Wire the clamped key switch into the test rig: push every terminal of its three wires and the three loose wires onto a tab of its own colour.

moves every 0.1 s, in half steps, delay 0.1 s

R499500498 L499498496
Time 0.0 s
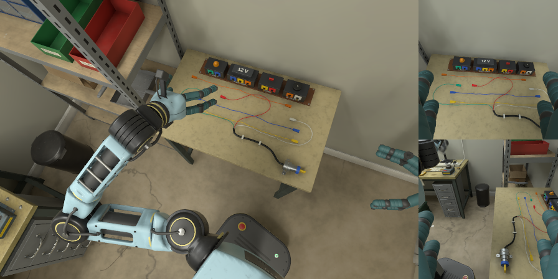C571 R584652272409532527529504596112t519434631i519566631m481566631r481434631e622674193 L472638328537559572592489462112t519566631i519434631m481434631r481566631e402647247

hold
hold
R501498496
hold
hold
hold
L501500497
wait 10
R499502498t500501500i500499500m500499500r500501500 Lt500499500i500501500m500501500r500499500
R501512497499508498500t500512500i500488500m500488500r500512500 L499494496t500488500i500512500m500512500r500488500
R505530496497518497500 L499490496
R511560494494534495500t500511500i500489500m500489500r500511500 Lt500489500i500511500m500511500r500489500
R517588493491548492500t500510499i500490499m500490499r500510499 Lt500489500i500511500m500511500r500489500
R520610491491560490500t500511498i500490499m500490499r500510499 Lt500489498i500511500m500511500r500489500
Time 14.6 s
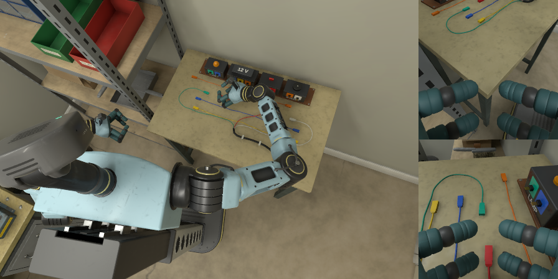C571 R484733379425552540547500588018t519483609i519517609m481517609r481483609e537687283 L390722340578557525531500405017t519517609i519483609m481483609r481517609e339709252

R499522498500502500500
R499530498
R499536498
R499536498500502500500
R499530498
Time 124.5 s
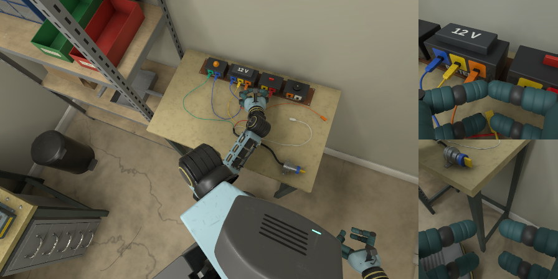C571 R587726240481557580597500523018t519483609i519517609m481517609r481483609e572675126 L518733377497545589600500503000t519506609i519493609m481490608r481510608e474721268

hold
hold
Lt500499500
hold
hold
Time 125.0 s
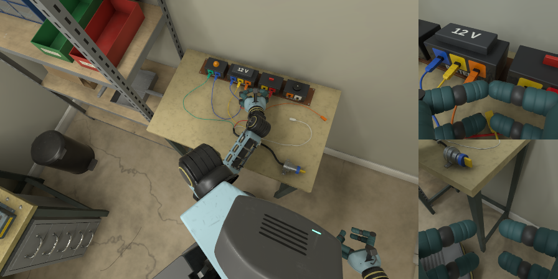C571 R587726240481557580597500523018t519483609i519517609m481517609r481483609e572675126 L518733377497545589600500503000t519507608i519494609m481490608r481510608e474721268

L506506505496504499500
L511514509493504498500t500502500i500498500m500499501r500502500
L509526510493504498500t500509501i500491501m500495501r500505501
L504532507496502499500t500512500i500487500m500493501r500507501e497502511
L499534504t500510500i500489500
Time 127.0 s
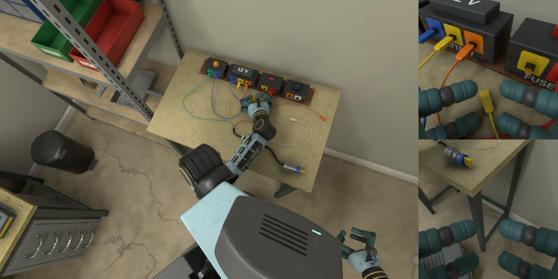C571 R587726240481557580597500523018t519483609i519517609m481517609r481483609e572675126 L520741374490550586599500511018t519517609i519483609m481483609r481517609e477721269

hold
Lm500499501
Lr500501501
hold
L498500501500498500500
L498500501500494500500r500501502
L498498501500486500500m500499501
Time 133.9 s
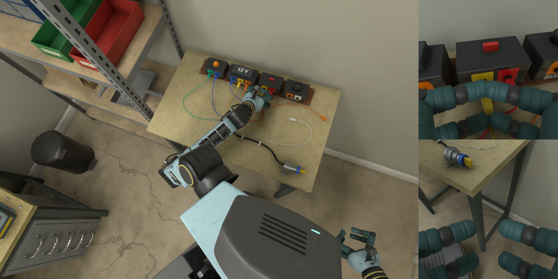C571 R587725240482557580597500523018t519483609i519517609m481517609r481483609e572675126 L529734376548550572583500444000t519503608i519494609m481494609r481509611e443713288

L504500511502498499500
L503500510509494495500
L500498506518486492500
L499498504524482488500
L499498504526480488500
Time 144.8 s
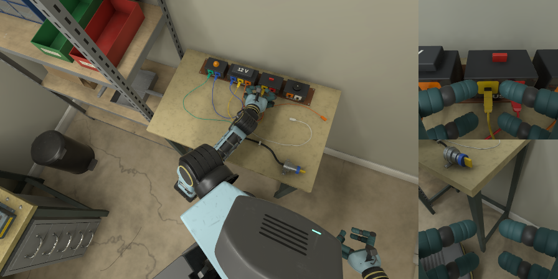C571 R587726240481557580597500523018t519483609i519517609m481517609r481483609e572675126 L529731376537544582591501458018t519517609i519483609m481483609r481517609e455719278

L544476446475562520500e434458605
L567482445485570517500e453458605
L586490446492574513500e474460605
L594492447495576510500e491460605
L597494448497576509500e509460608
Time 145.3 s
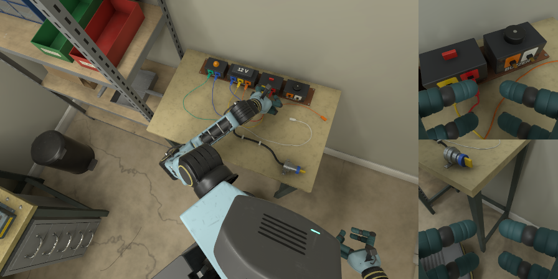C571 R587725240482557580597500523018t519483609i519517609m481517609r481483609e572675126 L539726365557562554567503425018t519517609i519483609m481483609r481517609e444711297

L598494450499576509500
L598494450499576509500
L600494450499576509500
L601494454498576507500
L600496458496576508500
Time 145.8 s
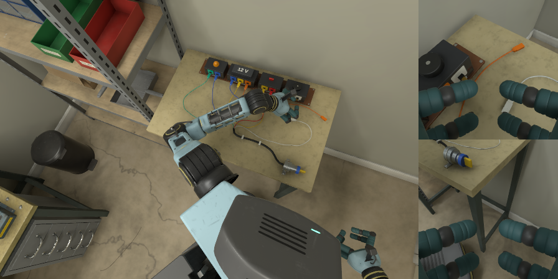C571 R587725240482557580597500523018t519483609i519517609m481517609r481483609e572675126 L559726354572567518519505402018t519517609i519483609m481483609r481517609e450704318

L603502468496576508500
L606506477499576509500
L605512486498574507500
L598518492500572506500
L580528500500564506500
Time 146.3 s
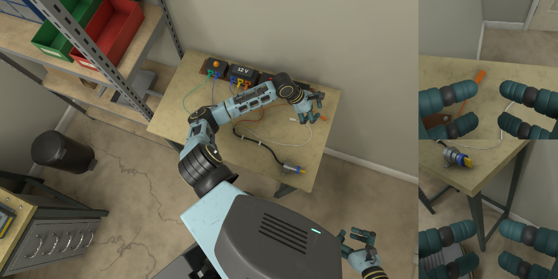C571 R587726240482557580597500522018t519483609i519517609m481517609r481483609e572675126 L580728346566572479467502406018t519517609i519483609m481483609r481517609e474701330

L556538505499554504500
L532538509499538504500
L513532508501524502500
L502520508
hold
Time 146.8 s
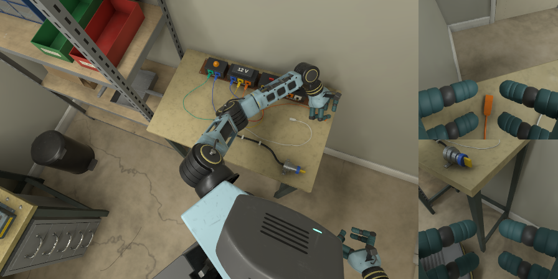C571 R588726240482557580597500523018t519483609i519517609m481517609r481483609e572675126 L592735347551574456436500423018t519517609i519483609m481483609r481517609e497695332

hold
hold
L500498500500500500500
hold
hold
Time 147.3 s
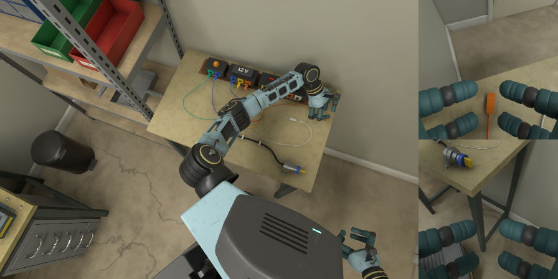C571 R587726240481557580597500523018t519483609i519517609m481517609r481483609e572675126 L592736348551574456434500425018t519517609i519483609m481483609r481517609e499695332

hold
L497506497500504500500
L498516494500506500500
L498528494500510500500
L498536494500510500500
L498532494
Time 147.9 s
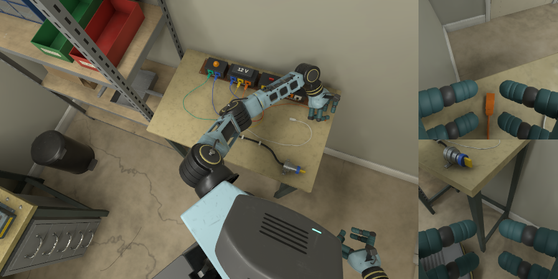C571 R587726240482557580597500523018t519483609i519517609m481517609r481483609e572675126 L592739347549574454432500427018t519517609i519483609m481483609r481517609e500694331

L497526497
hold
hold
hold
hold
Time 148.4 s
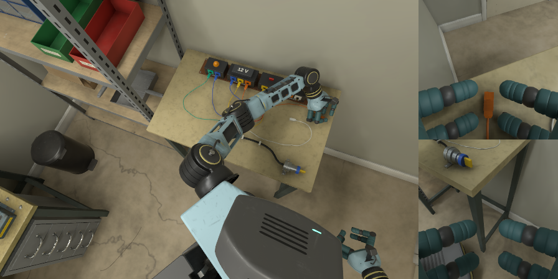C571 R587725240482557580597500523018t519483609i519517609m481517609r481483609e572675126 L592743346548574453430500429018t519517609i519483609m481483609r481517609e502695330

Lt500495500i500505499m500505500r500495500
hold
Lt500495500i500505499
Lt500495500i500505500m500505500r500495500
Lt500495500i500505500r500496500
Lt500495500m500504500r500496500
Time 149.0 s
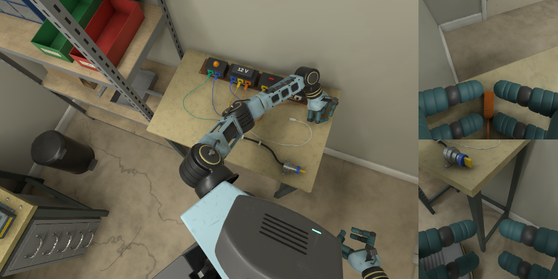C571 R587726240481557580597500523018t519483609i519517609m481517609r481483609e572675126 L592743346548574453430500429007t519512609i519488609m481488608r481512608e502694330

Lt500495500i500505500m500504501r500496501
Lt500496500i500505500m500504501r500496501
Lt500497500m500504501r500496501
Lt500499499i500501499m500501499r500499499
Lt500499498i500502498m500502498r500498498
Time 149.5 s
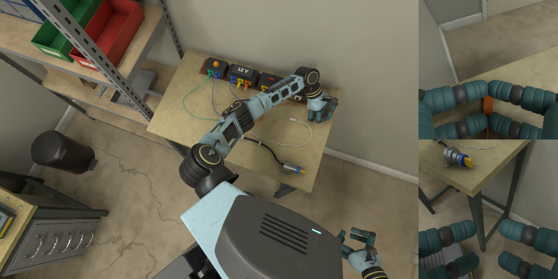C571 R587725240481557580597500523018t519483609i519517609m481517609r481483609e572675126 L592743347548574453430500429000t519506610i519493610m481492609r481508609e502694330

L499498498
L497490497500496500500i500502498
L489474493500484500500
L481462487500470500500
L467456481500452500500
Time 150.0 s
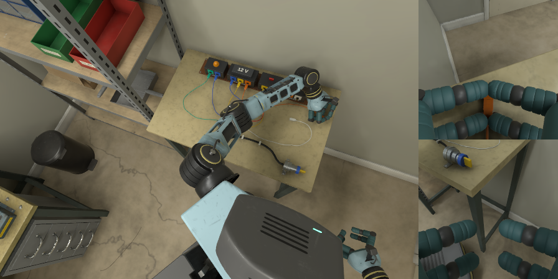C571 R588726240481557580597500523018t519483609i519517609m481517609r481483609e572675126 L591741346549575455433500426000t519506609i519493609m481492609r481508609e500695330

L456460480500438500500
L447470485499428498500
L443480493499424498500
L441488498499424496500
L440492502499424498500i500501499
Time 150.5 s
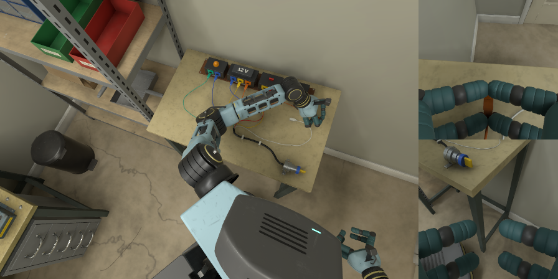C571 R587725240481557580597500523018t519483609i519517609m481517609r481483609e572675126 L582735344564575483473500404000t519506609i519493609m481492609r481508609e478702329

L440494504499422498500
L442496508499422498500
L443498512499422498500
L444500516500422500500
L445500519500420500500
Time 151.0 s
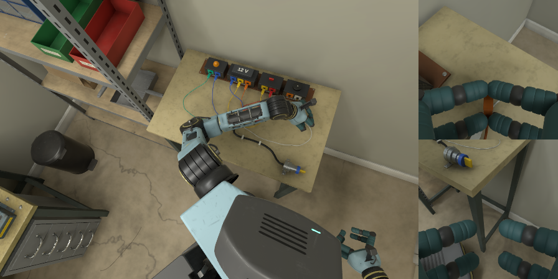C571 R587725240481557580597500523018t519483609i519517609m481517609r481483609e572675126 L571734346564574518527500404000t519506609i519493609m481492609r481508609e462706322

L445502526500420500500
L446502528500420500500
L448504529501420502500
L449504531501422502500
L454504533501426502500
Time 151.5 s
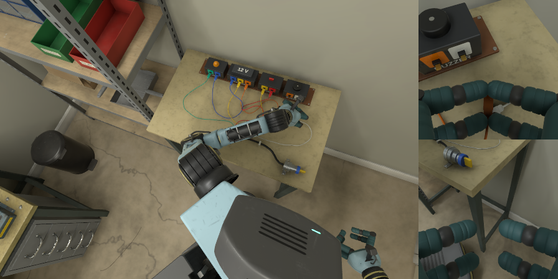C571 R587725240481557580597500523018t519483609i519517609m481517609r481483609e572675126 L559734353546574549574499432000t519506609i519493609m481492609r481508609e462714311

L460506540501438502500
L472506544501452502500e534508494
L484506541501470502500
L493504532
L500502527
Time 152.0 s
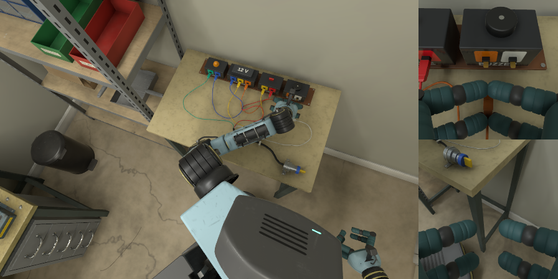C571 R587726240481557580597500523018t519483609i519517609m481517609r481483609e572675126 L553735361525574562593500463000t519506609i519493609m481492609r481508609e469717306

L505500523500498500500
L507500521
L505498517
hold
hold
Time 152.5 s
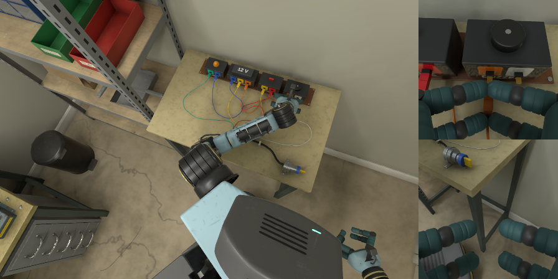C571 R587726240481557580597500523018t519483609i519517609m481517609r481483609e572675126 L554736366523575562594500465000t519506609i519493609m481492609r481508609e471717308

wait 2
L501500502500504500500i500502499
L503500501500506500500
L503500503
hold
L500500506i500501499
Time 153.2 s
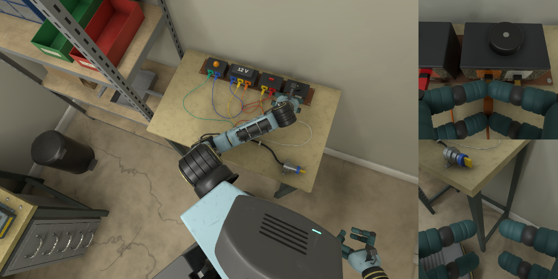C571 R587726240481557580597500523018t519483609i519517609m481517609r481483609e572675126 L555736366525574562593500463000t519506609i519493609m481492609r481508609e471716308

L501498510
L501498510
L502498506502500499500
L498498501513500494500i500502499
L497496499526500490500
